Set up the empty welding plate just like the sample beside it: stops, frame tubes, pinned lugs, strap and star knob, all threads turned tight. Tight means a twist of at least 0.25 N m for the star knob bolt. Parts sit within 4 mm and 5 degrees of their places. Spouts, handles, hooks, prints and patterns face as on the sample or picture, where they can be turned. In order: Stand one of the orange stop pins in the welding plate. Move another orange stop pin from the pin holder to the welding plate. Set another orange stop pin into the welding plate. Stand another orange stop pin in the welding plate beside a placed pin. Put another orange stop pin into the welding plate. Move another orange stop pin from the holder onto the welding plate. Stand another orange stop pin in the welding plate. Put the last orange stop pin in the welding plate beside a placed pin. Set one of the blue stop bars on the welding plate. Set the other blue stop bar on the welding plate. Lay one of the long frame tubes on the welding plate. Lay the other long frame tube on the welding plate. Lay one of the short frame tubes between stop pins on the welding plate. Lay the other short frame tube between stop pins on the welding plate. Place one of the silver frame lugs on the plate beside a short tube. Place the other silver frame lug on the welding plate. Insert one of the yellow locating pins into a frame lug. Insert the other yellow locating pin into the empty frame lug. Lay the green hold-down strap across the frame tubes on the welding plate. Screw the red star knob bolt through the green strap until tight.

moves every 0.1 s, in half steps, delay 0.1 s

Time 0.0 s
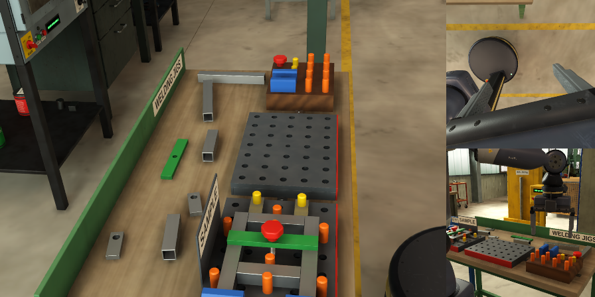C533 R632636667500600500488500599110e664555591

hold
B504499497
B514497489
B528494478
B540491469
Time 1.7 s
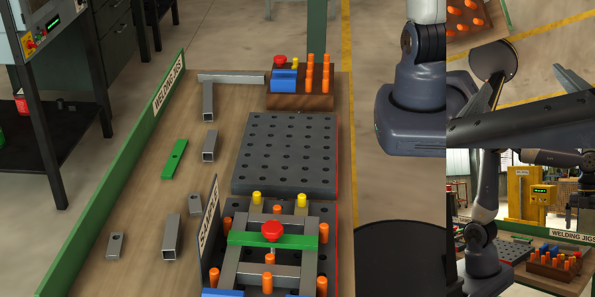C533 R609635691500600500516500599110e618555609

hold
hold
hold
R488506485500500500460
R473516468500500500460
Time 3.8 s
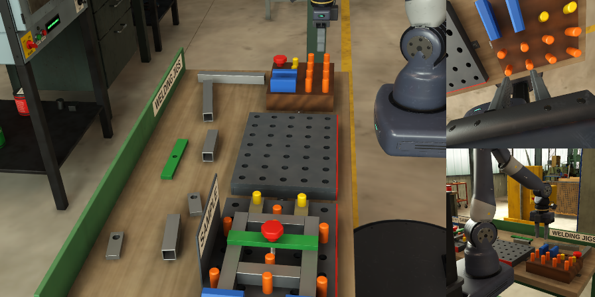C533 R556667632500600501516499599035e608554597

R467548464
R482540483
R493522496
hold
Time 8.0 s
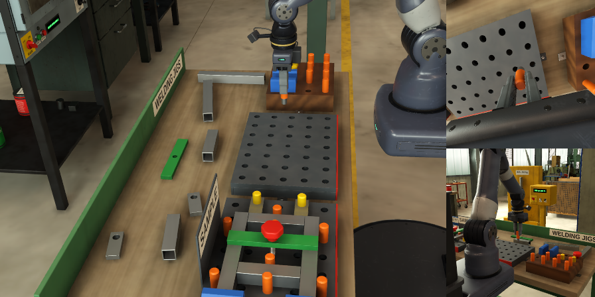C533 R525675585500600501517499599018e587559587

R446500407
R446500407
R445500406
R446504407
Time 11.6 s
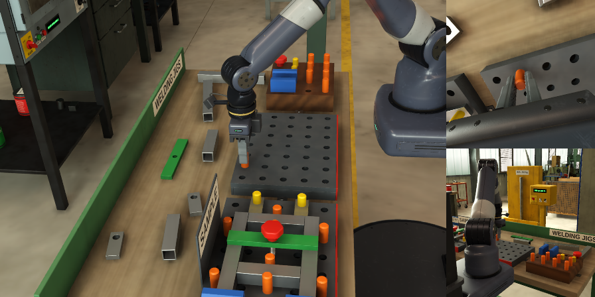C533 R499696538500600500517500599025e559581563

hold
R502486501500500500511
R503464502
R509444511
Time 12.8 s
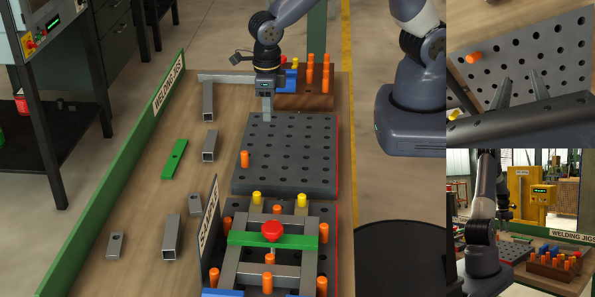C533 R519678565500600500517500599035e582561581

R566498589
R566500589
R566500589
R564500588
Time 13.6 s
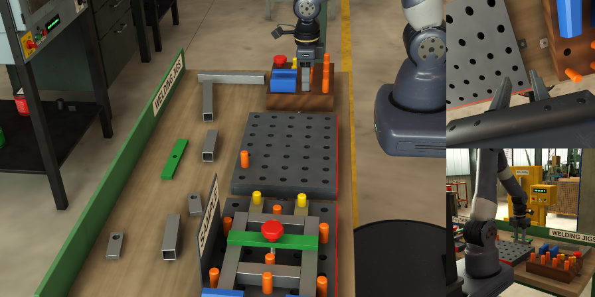C533 R548678605500600500517500599035e603554593

R562506588
R553512576
R537516553
R521514530
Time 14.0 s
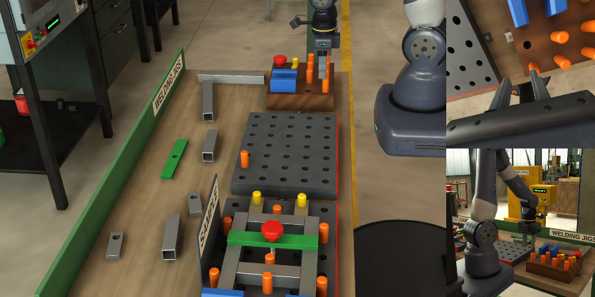C533 R559679620500600500517500599035e606554596

R508508513
hold
hold
hold
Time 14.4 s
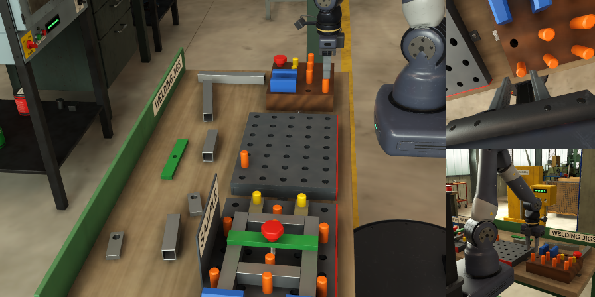C533 R562681624500600500517500599035e605554598

hold
hold
R497500501
hold
hold
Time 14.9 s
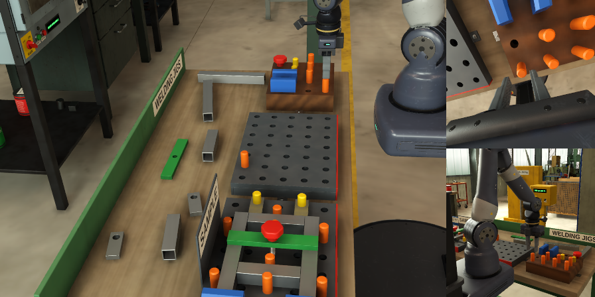C533 R562681624500600500517500599035e605554598

R500500500
hold
R500504500
R501518503
R499534504499498502500
R499540504
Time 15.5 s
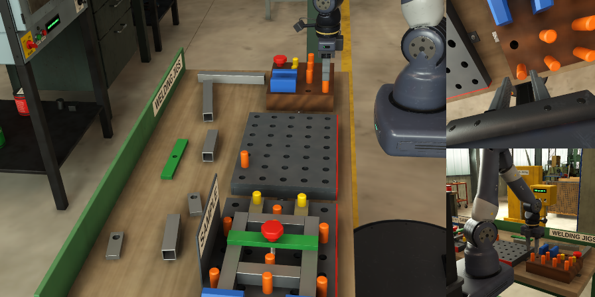C533 R561685625500600500516500599035e601555601

R501536503500500500474
R500524500
R500510500
hold
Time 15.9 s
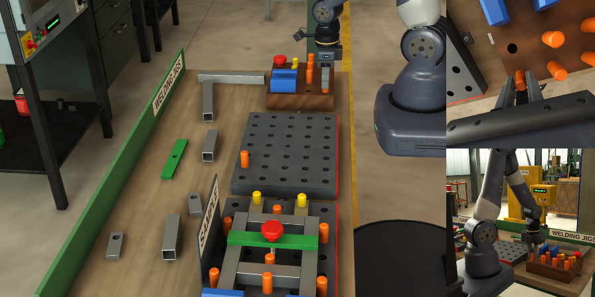C533 R561691625500600500516500599019e596557604

hold
R502480501
R500460500
R498454492
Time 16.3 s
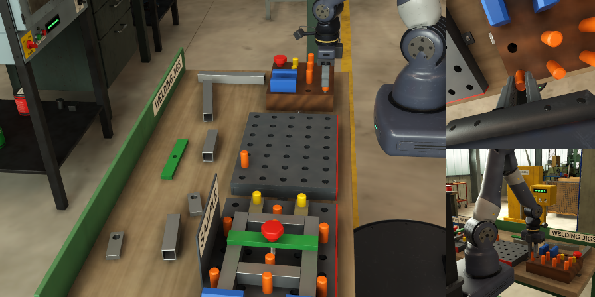C533 R561687625500600500517500599018e600556602

R493460478
R480472451
R469482424
R462490408
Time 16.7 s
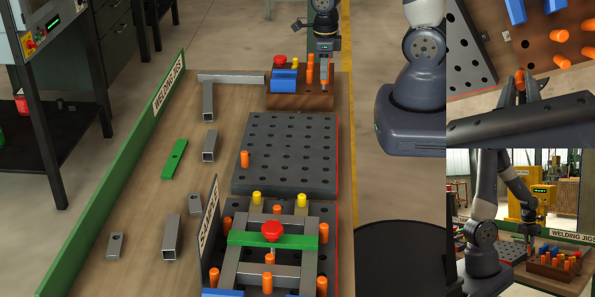C533 R558681617500600501517499599018e605554597

R460494401
R458496400
R458498400
R460500401
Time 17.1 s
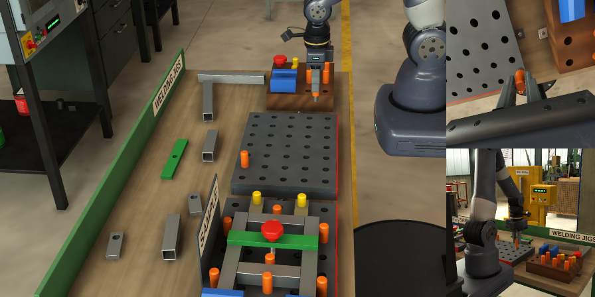C533 R548679593500600501516499599018e602554590

R458500400
R458500400
R458500400
R458500400
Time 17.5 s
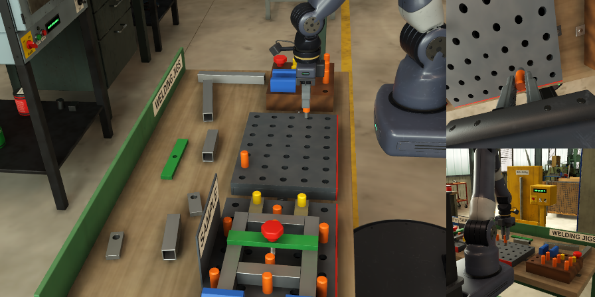C533 R539680571500600501516499599018e594557583

R458500400
R456502399
R457508402
R460520404
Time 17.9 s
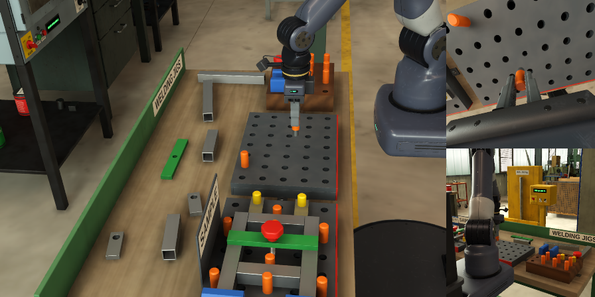C533 R529681548500600500516500599018e585561573

R463530414
R474536442
R487536470499500502500
R497522491
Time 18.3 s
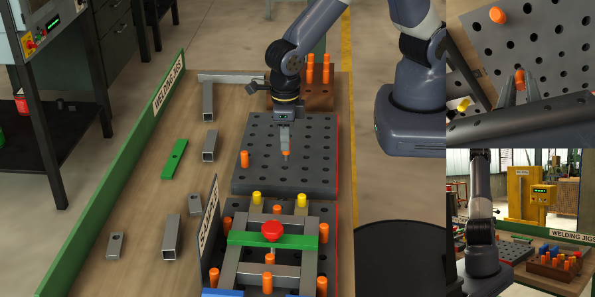C533 R524687535500600500516500599018e577567565

hold
R501498503
hold
hold
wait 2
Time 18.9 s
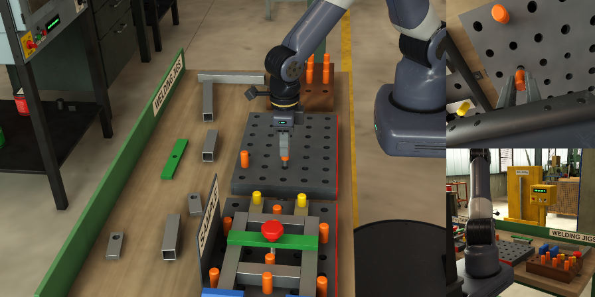C533 R523689534500600500516500599018e575569563

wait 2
R501504503
R501512503501500498500
R501518503
R502520501
R503522502
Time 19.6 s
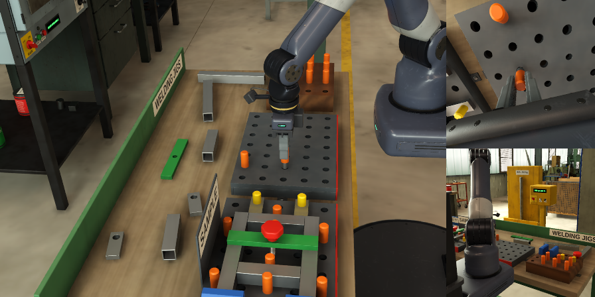C533 R523692534500600501516499599018e574570562

R502518501
R501510503
hold
hold
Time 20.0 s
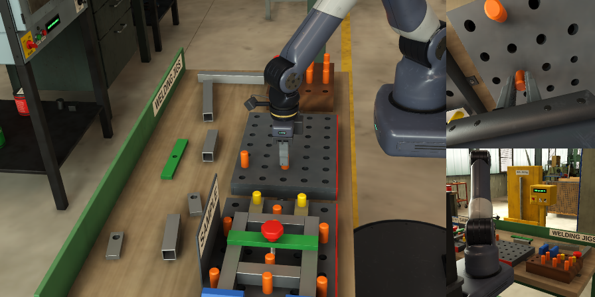C533 R523696534500600501516499599018e571572561

R502500501500500500510
R502500501500500500506
R502494501500500500511
R502476501
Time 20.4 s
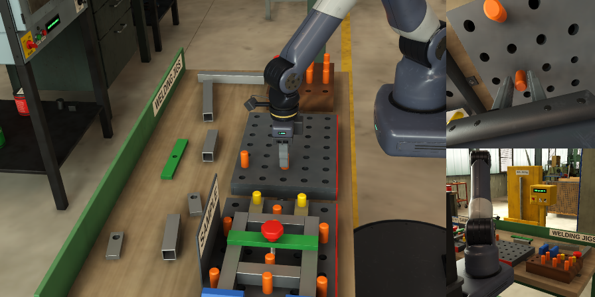C533 R523696534500600501516499599024e572572561

R503454502
R504440505
R504436512
R511446541
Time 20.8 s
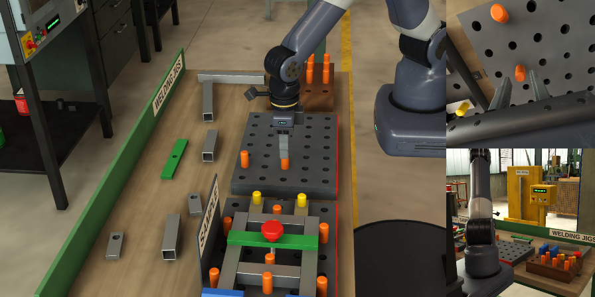C533 R524688535500600501516499599035e576568564

R521462574
R525478596
R528488602
R530494604
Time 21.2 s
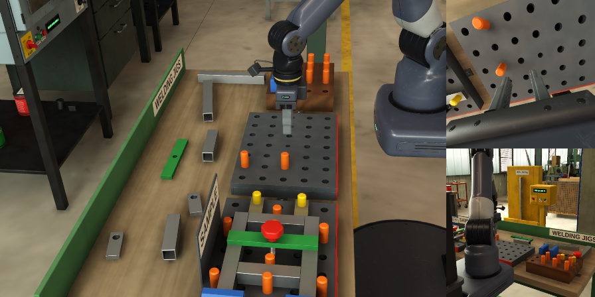C533 R527679549500600500516500599035e584561573

R531498606
R529500605
R529500605
R529500605
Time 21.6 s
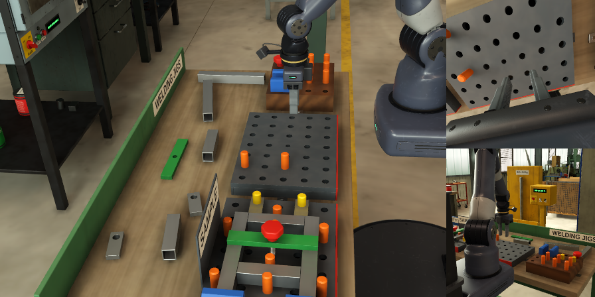C533 R534678574500600500516500599035e593557585

R529498605
R529498605
R528500607
R527500604
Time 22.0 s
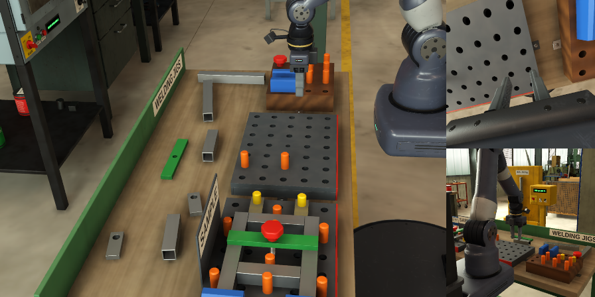C533 R541678598500600500516500599035e597555592

R527500604
R528500607
R528502607
R526506606500500500500
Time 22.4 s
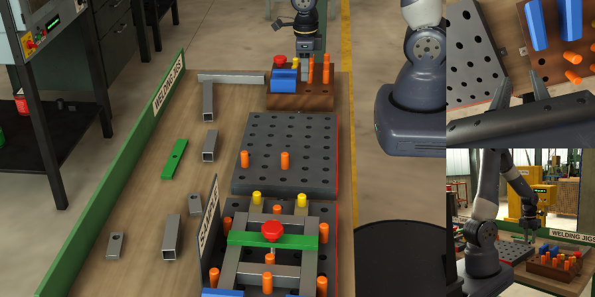C533 R547678621500600500516500599035e599556599

R523510599
R519514577
R512516551
R505512525
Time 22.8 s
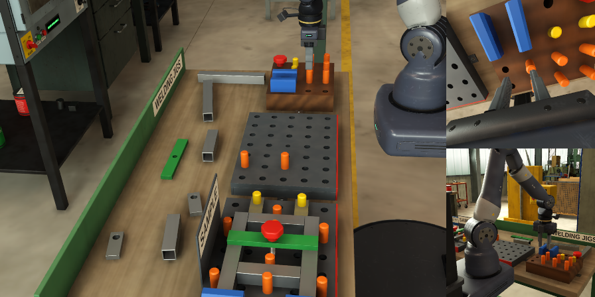C533 R552680640500600499516501599035e596558607

hold
hold
hold
hold
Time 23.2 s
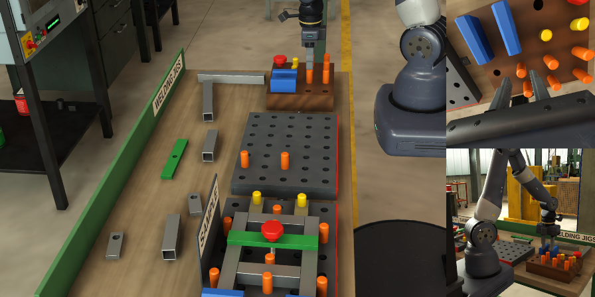C533 R552681641500600500516500599035e596558608

hold
R499500497
hold
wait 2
R501518503
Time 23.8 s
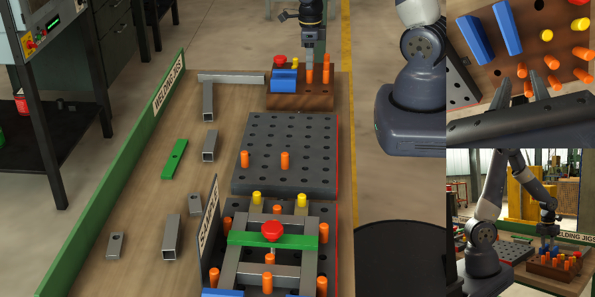C533 R552682641500600500516500599035e596558608

R500536507502502501500
R501540506
R502536501500500500474
R502524501
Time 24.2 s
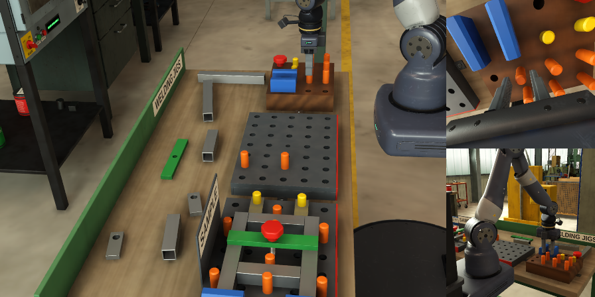C533 R552689642500600501517499599035e590561612

hold
R500502500
hold
hold
